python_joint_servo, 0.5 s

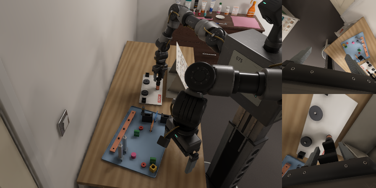R joints 39 96 -112 95 -18 0 -8, 125 -668 902, 0 1 -100, -99 -11 0, 61. L joints 127 9 -128 70 -74 45 145, 608 177 1339, 0 0 -100, 0 -100 0, 110. Torso joints 926. Base. Camera 929 482 1952, -37 -65 -66, -89 46 5
right.servo_j([0.684, 1.668, -1.947, 1.664, -0.312, -0.008, -0.147])
right.gripper.move(0.061)
left.servo_j([2.222, 0.151, -2.231, 1.229, -1.299, 0.781, 2.538])
left.gripper.move(0.110)
torso.move(0.926)
base.move(0.000, 0.000, 0.000)

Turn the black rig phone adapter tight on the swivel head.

right.servo_j([0.680, 1.668, -1.946, 1.663, -0.306, -0.005, -0.129])
right.gripper.move(0.024)
left.servo_j([2.221, 0.150, -2.232, 1.227, -1.298, 0.782, 2.537])
